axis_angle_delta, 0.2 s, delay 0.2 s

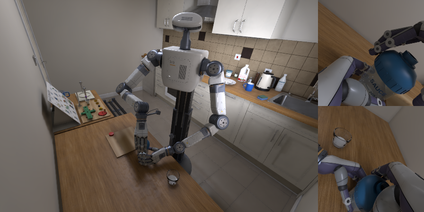R 513 -10 980, 2 2 -100, 82 57 3, 96, tips 15 -11 123, 21 105 124, 4 105 125, -13 105 122, -28 103 103. L 521 -9 917, 8 -97 -24, -100 -9 0, 60, tips 17 -12 128, 26 -88 129, 2 -88 132, -12 -104 121, -28 -102 103. Camera 1038 363 1620, -76 -41 -50, -50 86 5

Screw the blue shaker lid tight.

right position: 0.1 -0.6 0.1; rotation: -0.03 -0.01 1.00 44.2; thumb: 0.0 0.0 0.0; index: 0.0 0.0 0.0; middle: 0.0 0.1 0.0; ring: 0.0 -0.1 0.0; little: 0.0 -0.1 0.0
left position: 0.0 0.0 0.0; rotation: 0.78 0.13 -0.61 0.1; gripper: 4.6; thumb: 0.3 -3.9 -0.7; index: -0.2 2.2 0.0; middle: -0.1 1.4 -0.1; ring: 0.0 0.1 0.0; little: 0.0 0.0 0.0
